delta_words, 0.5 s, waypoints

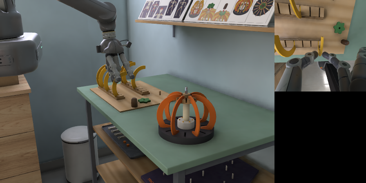R -111 306 1249, 9 99 -9, 44 -12 -89, 12, tips 0 -19 176, 30 122 159, 0 17 178, -30 123 159. Base. Camera 414, -1 29 96, 100 3 0

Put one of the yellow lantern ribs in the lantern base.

R down 1 away 1 tipaway 0 close 12t500506500i500502498m500492500r500502498 B500500500
